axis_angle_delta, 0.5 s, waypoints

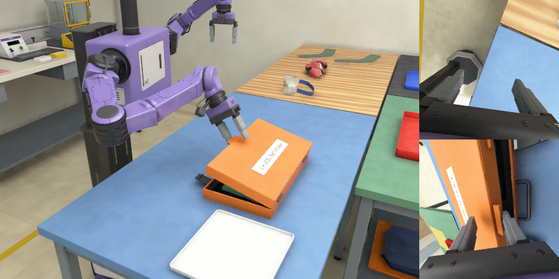R 519 -207 122, 54 -9 -84, -82 14 -55, 51. L 278 420 292, 0 0 -100, 100 0 0, 94. Base. Camera 779 -1239 643, -29 85 -45, 95 32 0

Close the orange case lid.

right position: -1.0 0.1 -4.4; rotation: 0.40 0.85 0.34 0.1; gripper: 5.0
left position: 0.1 0.0 0.0
base: 0.0 0.0 0.1
